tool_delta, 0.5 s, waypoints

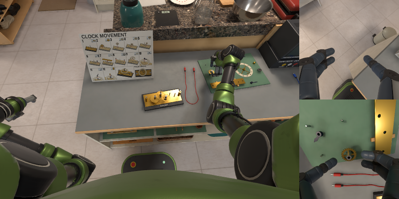R 417 767 596, 0 100 0, 7 0 -100, 49, tips 0 -34 130, 12 33 131, -12 33 132. L -559 587 253, -41 84 36, 66 0 75, 67, tips 0 43 145, 12 -41 147, -12 -41 147. Base. Camera 822, 0 90 44, 100 0 0

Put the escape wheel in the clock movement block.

R500500518500500500501t500500500i500500500m500500500 L500500500500500500499t500500500i500500500m500500500 B500500500
